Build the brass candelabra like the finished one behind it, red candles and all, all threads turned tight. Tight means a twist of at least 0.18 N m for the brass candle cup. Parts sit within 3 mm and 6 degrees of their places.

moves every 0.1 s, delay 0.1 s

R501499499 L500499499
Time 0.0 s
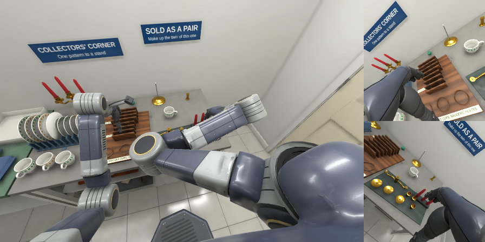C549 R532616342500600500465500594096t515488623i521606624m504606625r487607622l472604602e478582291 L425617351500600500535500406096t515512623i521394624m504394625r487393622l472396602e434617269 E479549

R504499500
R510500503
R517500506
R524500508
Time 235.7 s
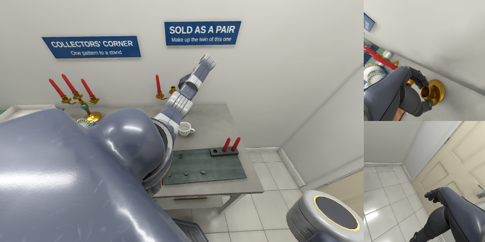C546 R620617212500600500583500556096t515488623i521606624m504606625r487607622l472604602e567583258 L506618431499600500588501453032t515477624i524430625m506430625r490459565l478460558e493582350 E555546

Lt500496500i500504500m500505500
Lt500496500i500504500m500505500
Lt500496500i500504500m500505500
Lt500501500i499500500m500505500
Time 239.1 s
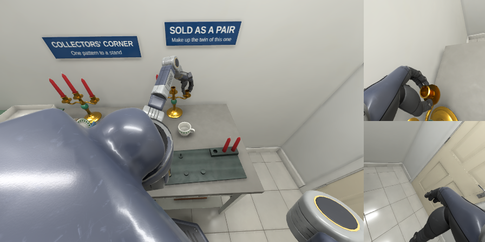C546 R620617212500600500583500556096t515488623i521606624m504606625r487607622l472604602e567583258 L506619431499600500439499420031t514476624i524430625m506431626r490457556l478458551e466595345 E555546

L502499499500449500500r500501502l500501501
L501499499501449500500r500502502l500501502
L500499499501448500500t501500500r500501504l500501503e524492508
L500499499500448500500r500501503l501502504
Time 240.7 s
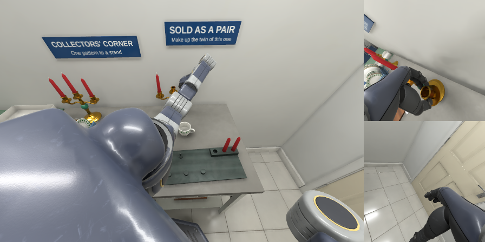C546 R620617212500600500583500556096t515488623i521606624m504606625r487607622l472604602e567583258 L506618431500600500588500452025t515474624i524433626m506434626r490459566l479461559e493583350 E555546

Lt500497499i499502499m500503498
Lt501492498i499503499m500504498r500500498l500500498
Lt501486497i499504498m500504497r500500497
Lt501487497l501500497
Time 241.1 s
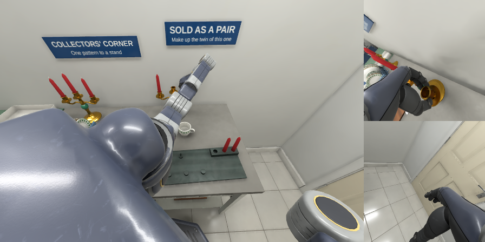C546 R620617212500600500583500556096t515488623i521606624m504606625r487607622l472604602e567583258 L506618431500600500588500452023t515474624i524435625m506436625r490459565l479461558e493583350 E555546

L500499498500506500500i499506498m500505498r500500497
L500499498500522500500r500500497l501499498
L499498499500535500500t501490498m499506498l500500498e468530492
L499499499500543500500r500500497l500500498
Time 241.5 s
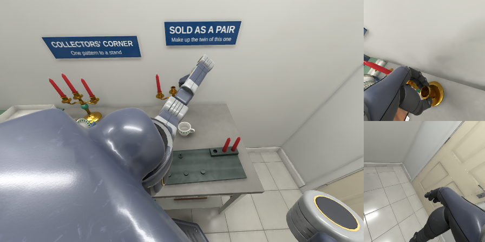C546 R620617212500600500583500557096t515488623i521606624m504606625r487607622l472604602e567583258 L506618431500600500575500434022t515472624i524434625m507435625r490460561l479460556e489587349 E555546

L500499498500548500500l500500498
L500499498500551499500e467520488
L500499498500552499500t500490497r500499497l500499498
L501499497500552500500
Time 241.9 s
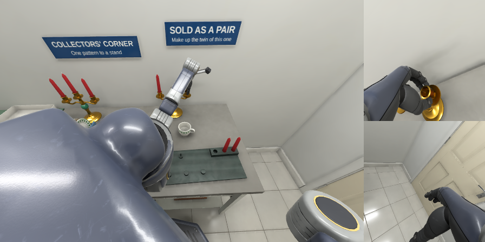C546 R620617212500600500582500557096t515488623i521606624m504606625r487607622l472604602e567583258 L506619431500600500512500401022t516472624i524434625m506436625r490460559l479460553e474599344 E555546

L501499497500552500500
L500499497500552500500t499491498r500499499l500499499
L500499497500552499500
L500498497499546499500
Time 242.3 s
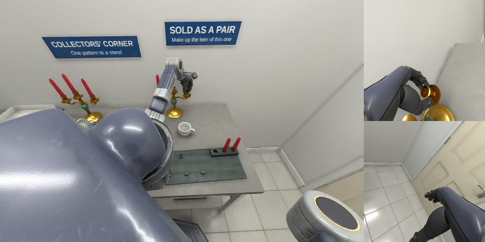C546 R620617212500600500582500557096t515488623i521606624m504606625r487607622l472604602e567583258 L506619431499600501439500421022t515472624i524433625m506435625r490459557l478459552e466598343 E555546

L500498497499538500500r500499499
L500499497499534500500
L500499497499526500500
L500498496500513500500
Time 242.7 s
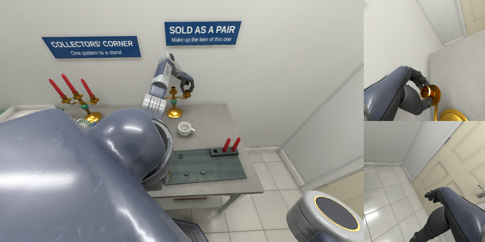C546 R620617212500600500583500557096t515488623i521606624m504606625r487607622l472604602e567583258 L506619431499600500406500465022t515472624i524434625m506435625r490458556l478458551e469584350 E555546

L500498496500504500500
hold
hold
L500498496499499500500t500494499i500504499m500503499
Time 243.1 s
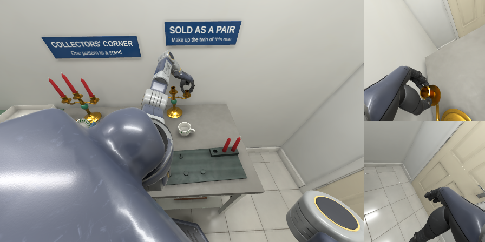C546 R620617212500600500583500557096t515488623i521606624m504606625r487607622l472604602e567583258 L507619431500600501404500472022t514472624i524434625m506435625r490458556l478458551e471580352 E555546

L500499497499496500500t500499500i500501500m500501500
L499499497500485500500t500501500i500498500m500499500
L499499497500474500500t500502500i500497500m500497500e486532487
L500499497500468500500t501503500i500496500m500497500
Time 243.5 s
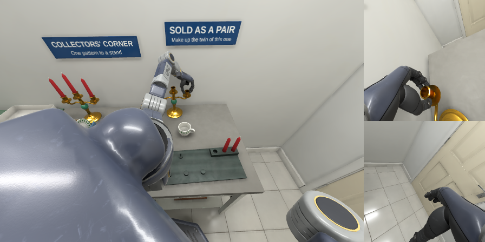C546 R620617212500600500583500556096t515488623i521606624m504606625r487607622l472604602e567583258 L506619431500600501409500458025t513474624i524433625m506433626r490457556l478458551e469584351 E555546

L500499498500461500500
L500499498500454500500i500499500
L501499498500450500500m500498500r500500501l500500501
L501498498500448499500r500501502
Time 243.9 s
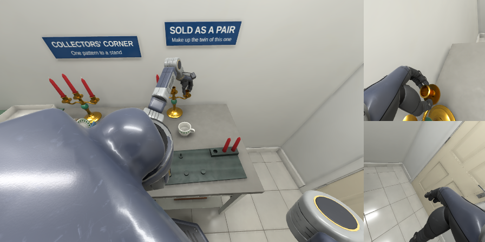C546 R620617212500600500583500556096t515488623i521606624m504606625r487607622l472604602e567583258 L506619431499600500451500413030t514476624i524430625m506431626r490458556l478458551e465597344 E555546

L501498499500448500500r500501504
L500499499500448500500l501503504e523492508
L500498499500448500500m501500499r500501507l500501503
L500498499500448500500
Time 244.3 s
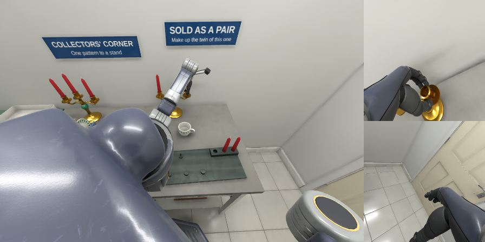C546 R620617212500600500583500557096t515488623i521606624m504606625r487607622l472604602e567583258 L506619431500600500527500404031t514476624i524430625m506430626r490459560l478460554e472599344 E555546

L500498498500453501500t501501500r500501505l501501503
L500498498500458501500l501502503
L500498498500464500500l501501503
L500499497500479500500
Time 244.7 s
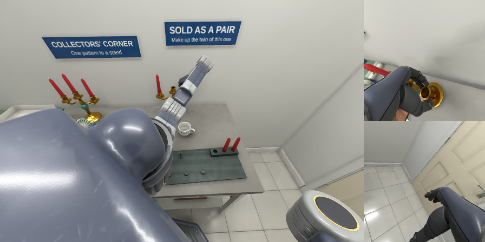C546 R620617212500600500583500557096t515488623i521606624m504606625r487607622l472604602e567583258 L506619431500600500581500442032t515477624i524430625m507430625r490460566l479462558e487589349 E555546

L500499497
Ll500500501
hold
Lt500495500i500505500m500504500l500500501
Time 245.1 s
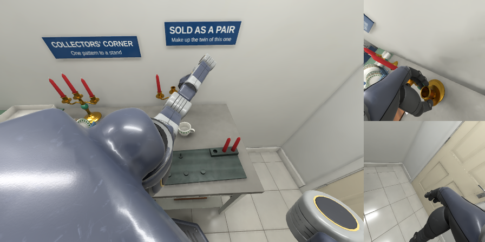C546 R620617212500600500583500556096t515488623i521606624m504606625r487607622l472604602e567583258 L506619431500600500588500452032t515477624i524430625m507430625r490460566l479461559e492583350 E555546

hold
Lt500495500i500505500m500504500
Lt500501500i500505500m500504500
Lt500501500i499500500m500504501
Lm500504501
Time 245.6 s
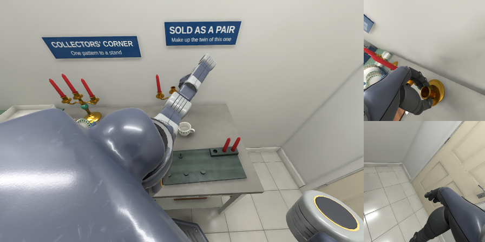C546 R620617212500600500583500557096t515488623i521606624m504606625r487607622l472604602e567583258 L507619431500600500587500452025t515474625i524434626m507434625r490460566l479461560e492583350 E555546

Lt500495499i499503499m500500499
L500499498t500490498i500506499m500501498r500500498l500499498
L500499498500504500500t500490498m500502498r500500497l501500497
L500499498500518500500
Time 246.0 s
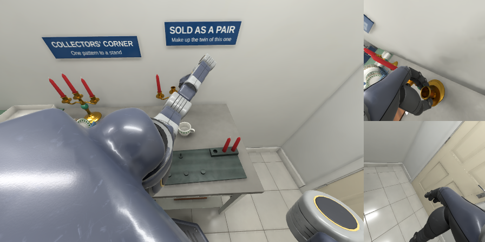C546 R620617212500600500583500556096t515488623i521606624m504606625r487607622l472604602e567583258 L507619431500600500587500452024t515474624i524435626m507435625r490460566l479461559e492583350 E555546

L499499498500532500500r500500497l501499497e470528493
L499499498500542500500r500500497l501500498
L499499498500548500500t501492498l500500498
L500499498500551500500t501491498i499506498m500504499r500500497l500500498
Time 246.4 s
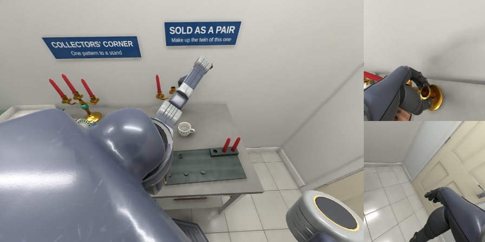C546 R620617212500600500583500557096t515488623i521606624m504606625r487607622l472604602e567583258 L506619431499600500560500420023t515473624i524435626m507435625r491460562l479460555e481594347 E555546

L500499498500551500500t501490498i499507498l500500498
L500499498499552500500t501490498i498508498m499505498r499500497l500499498e474504495
L500499498499552499500r499499498l500499498
L500499498499552499500
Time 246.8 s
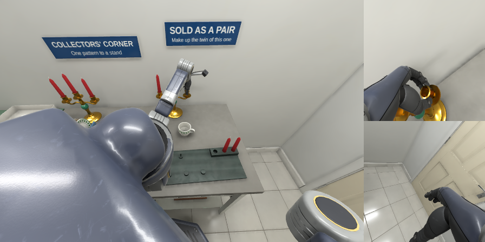C546 R620617212500600500582500557096t515488623i521606624m504606625r487607622l472604602e567583258 L507619431499600500487500401022t516472624i524434626m506435625r491460559l479460553e469600343 E555546

L500499498500552499500m500505498r500499499l500499499
L500499498500548499500
L500499497500540500500r500499499l500499499
L500499497499534500500
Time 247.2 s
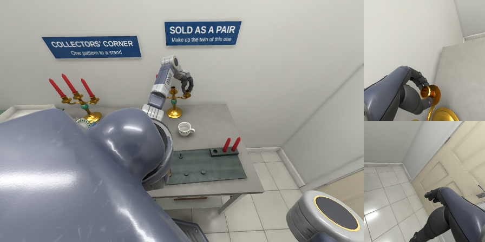C546 R620617212500600500583500557096t515488623i521606624m504606625r487607622l472604602e567583258 L507619431499600500422500437022t516472624i523434626m506435625r490459557l478459552e466592347 E555546

L500499497499528500500
L500498497500516500500t500490497r500498499
Lt500491498
hold
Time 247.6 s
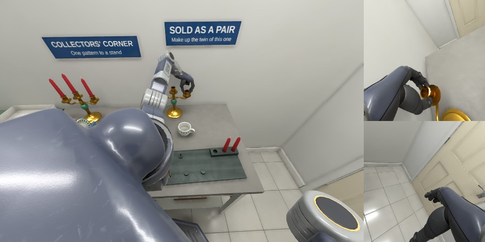C546 R620617212500600500583500557096t515488623i521606624m504606625r487607622l472604602e567583258 L506619431499600501404500472022t515472624i523434626m506435625r490458556l478458551e470579352 E555546

Lt501490498
Lt500493498i500505498m500503499
L499499497500499500500t500498500i500501500m500501500
L499499497500495500500t500501500i500499500m500499500
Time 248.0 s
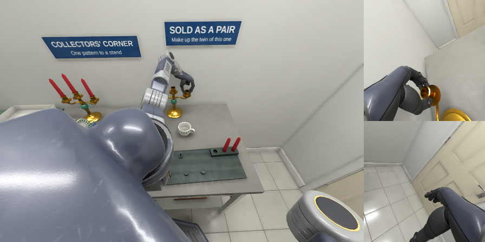C546 R620617212500600500583500556096t515488623i521606624m504606625r487607622l472604602e567583258 L507619431499600501404500472022t515472624i524435626m506435625r490457556l478458551e470579352 E555546

L499499497499483500500t500503500i499497500m500498500
L500499497500472500500t501504500i499497500m500497500
L499499498500467500500i500496500m500497500
L500499498500460500500e491527485
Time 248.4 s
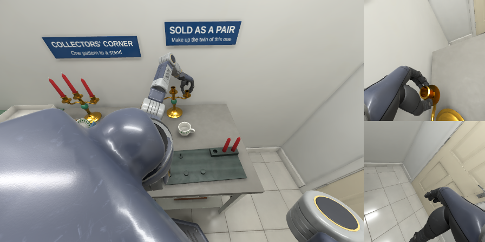C546 R620617212500600500583500556096t515488623i521606624m504606625r487607622l472604602e567583258 L507619431499600500416499445029t515476624i523431626m506432625r490457556l478458551e467588349 E555546

L500499499500453500500t500501500m500498499
L501498498501449499500i500499500m500500499r500501501l500501501
L501498498501446499500m501500500r500501502
L501499499500445500500i500500499m500500501r500502506l501502505
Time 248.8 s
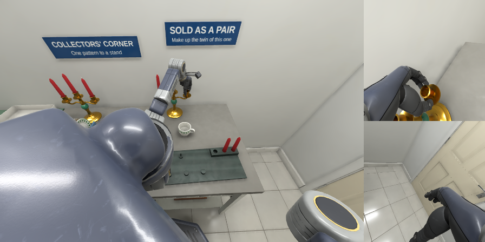C546 R620617212500600500583500557096t515488623i521606624m504606625r487607622l472604602e567583258 L506619431500600500473500404032t515477625i523429626m506430624r490457556l478459551e465599343 E555546

L501498499500446500500r500501504l501501504
L500498499500446500500i500501500r500503504l501502504e533481513
L500499499500446500500r500501505l501502503
L500498498500453501500
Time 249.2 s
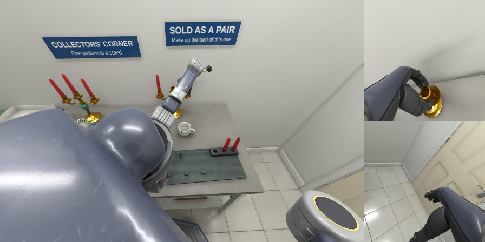C546 R620617212500600500583500557096t515488623i521606624m504606625r487607622l472604602e567583258 L506619431501600500551500414032t515477625i523429625m506430625r490460562l479461556e476597345 E555546

L500498497499463501500l500500502
L500498498499468500500
L500499498500474500500r500500501
L500499497500486500500l500499501
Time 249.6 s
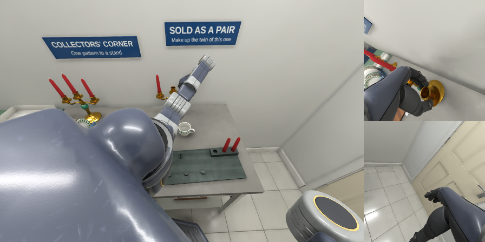C546 R620617212500600500583500556096t515488623i521606624m504606625r487607622l472604602e567583258 L506619431500600500589500454032t515477625i523430626m506430626r490460565l479462558e491583350 E555546

L500499497500496500500
hold
hold
Lt500494500i500506500m501505500
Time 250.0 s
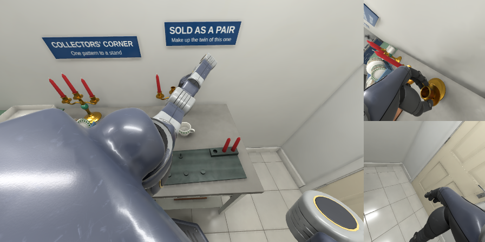C546 R620617212500600500583500556096t515488623i521606624m504606625r487607622l472604602e567583258 L506619431500600500592500461032t515477625i523430626m506430626r490460566l479461559e496578350 E555546

hold
Li500506500m500505500
Lt500500499i500502500m500506500
Lt500496499i500504499m500502499
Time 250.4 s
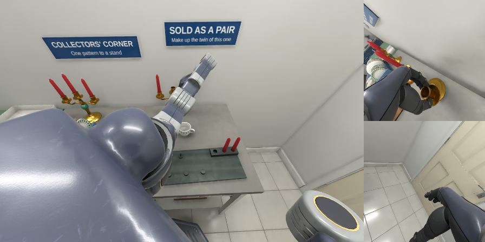C546 R620617212500600500583500557096t515488623i521606624m504606625r487607622l472604602e567583258 L507619431500600500592500461025t515474625i524434626m506434626r490460566l479461559e496578351 E555546

Lt500491498i500505498m500503498r500500498l500500499
Lt501489498r500500497l501500497
hold
L499498498500505500500i499505499m500503499r500500497
L499498499500517500500r500500497l500500498
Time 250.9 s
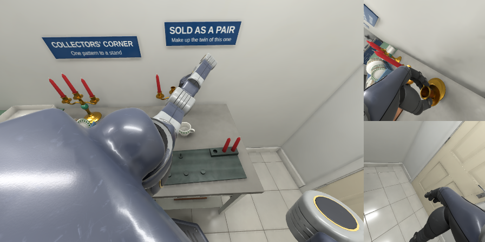C546 R620617212500600500583500557096t515488623i521606624m504606625r487607622l472604602e567583258 L507619431500600500592500461023t515473624i524434625m506435625r490460563l479461557e496578350 E555546

L499498499501527500500t501492498l500500498
L499498498501531500500t501491498r500500497l500500498e469529494
L499499498500539500500t501489497i499506498m500504498r500500497l501499498
L500499499499548500500t500491498m500503499l501499498
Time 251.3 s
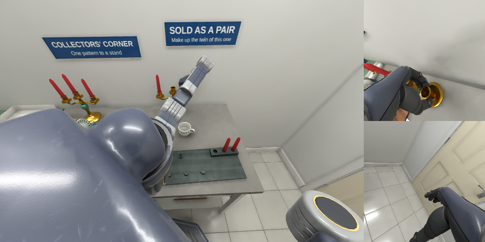C546 R620617212500600500583500557096t515488623i521606624m504606625r487607622l472604602e567583258 L506619431500600500573500432023t516473624i524434626m507435625r491460561l479461555e485590348 E555546

L500498498500553500500t500490497m500504499r500499498l500499498
L500498498500554500500t499491498m500503499
L500499498500554500500r499499499e474505494
L500499498500554499500t499491498i499508498m500504498r499499499l500499499
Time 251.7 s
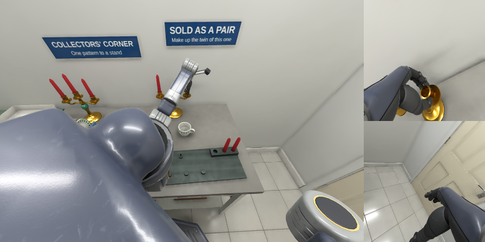C546 R620617212500600500582500557096t515488623i521606624m504606625r487607622l472604602e567583258 L507619431499600500506500400023t516472624i524434625m507435625r491459558l479460552e471600343 E555546

L500498498500554499500t500490497m499505498
L500498498500552500500t501489497r500499499
L500498497500546500500i499508498r500499499
L500498497499538499500
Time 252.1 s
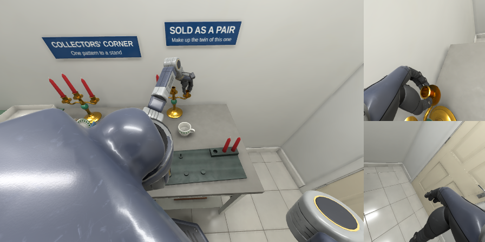C546 R620617212500600500583500557096t515488623i521606624m504606625r487607622l472604602e567583258 L507619431499600500433500426023t515472624i524434625m506435625r490459557l478459551e465595345 E555546

L500498497499533500500
L500498497500527500500
L500498496500515500500
L500498496500505500500t500490498r500499499
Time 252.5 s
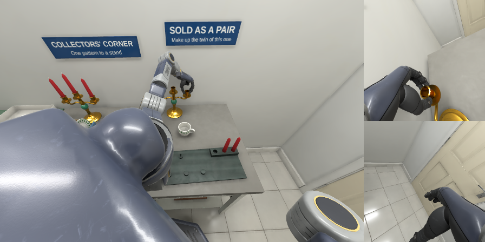C546 R620617212500600500582500557096t515488623i521606624m504606625r487607622l472604602e567583258 L506619431500600501405500468022t515472624i524434625m506435625r490458556l478459551e469581351 E555546

hold
hold
Lt501493498i499505499m500503499
L500498497499497500500t501498500i500501500m500501500
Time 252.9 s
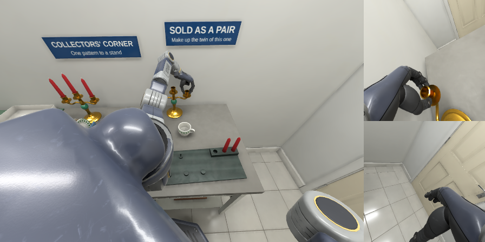C546 R620617212500600500583500557096t515488623i521606624m504606625r487607622l472604602e567583258 L507619431500600501404500472023t514472624i524434625m506435625r490457556l478459551e470580352 E555546

L499498497499485501500t500501500i500499500m500499500
L500498497500473501500t500502500i500497500m500498500
L500499497501468500500t501503500i500496500m500497500
L500499498500462500500e498532484
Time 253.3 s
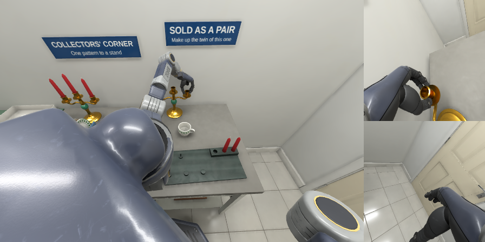C546 R620617212500600500583500556096t515488623i521606624m504606625r487607622l472604602e567583258 L506619431499600500412499452026t514474624i524432626m506433625r490457556l478459551e467587349 E555546

L500499499500454500500
L501499499500449500500
L501499498500447500500r500500503l500500502
L500499498501446500500t500501500m500499500r500501504l500501503
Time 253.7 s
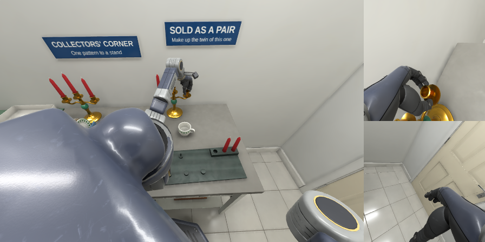C546 R620617212500600500583500556096t515488623i521606624m504606625r487607622l472604602e567583258 L507619431499600500460499408031t515476624i524429626m506431625r490457556l478459551e467599343 E555546

L500499499501446500500r500502507l501502506
L500499499500446500500
L500498499500446500500r500500504l500500503
L500498498500451501500m501500500r500500502l500500502
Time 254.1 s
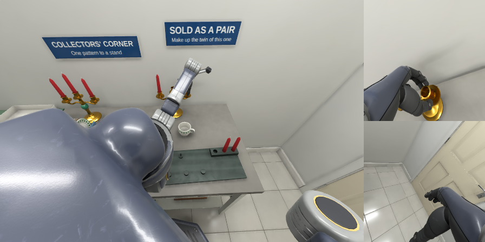C546 R620617212500600500583500556096t515488623i521606624m504606625r487607622l472604602e567583258 L506619431500600500538500408032t515477624i524429626m506430625r490459562l479460556e478598345 E555546

L500498498500461501500r500500502l500500502
L500499498499467500500
L499499498500472500500r500500502
L500498497500484500500r500501501
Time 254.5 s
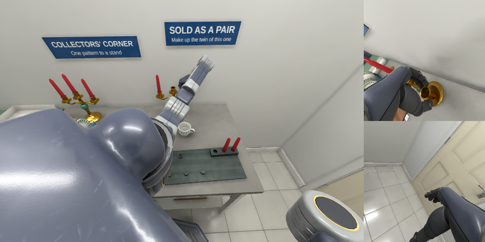C546 R620617212500600500583500557096t515488623i521606624m504606625r487607622l472604602e567583258 L506619431500600500585500448032t515477624i524429626m507430625r490459565l479461559e492585349 E555546

L500498497500495500500
L499499498500499500500
L499499498
hold
